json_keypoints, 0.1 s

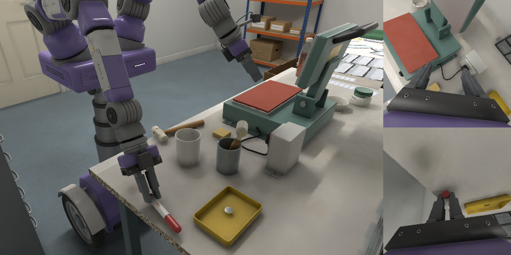R 633 -263 31, 52 -10 -85, 19 98 0, 16. L 636 163 256, 40 44 -80, 74 -68 0, 72. Camera 1049 -575 534, -58 64 -50, 74 68 1
{"right": {"points": [570.2, -250.6, 132.4, 629.3, -280.1, 30.6, 636.1, -245.2, 30.7]}, "left": {"points": [588.1, 110.1, 352.9, 670.2, 131.8, 256.2, 602.1, 194.3, 256.6]}}

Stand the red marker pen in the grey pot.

{"right": {"points": [570.7, -247.9, 160.1, 630.6, -266.0, 57.3, 635.6, -246.6, 58.7]}, "left": {"points": [587.7, 110.3, 353.1, 669.8, 131.9, 256.6, 601.7, 194.4, 256.9]}}
